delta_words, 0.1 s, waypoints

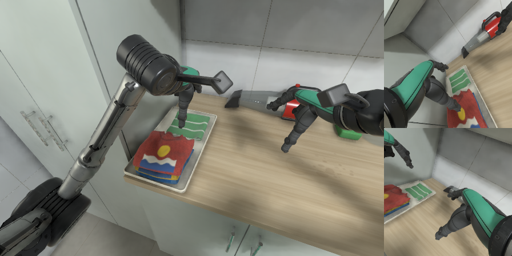R 204 283 332, -33 91 25, 2 -26 97, 96, tips 15 -12 123, 24 106 124, 6 106 125, -10 40 66, -22 39 60. L -9 261 387, 4 96 26, -30 26 -92, 96, tips 15 12 123, 24 -106 124, 6 -106 125, -10 -41 66, -22 -39 59. Base. Head 10 38. Camera 1383, -1 66 75, 100 1 0

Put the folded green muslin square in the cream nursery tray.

done
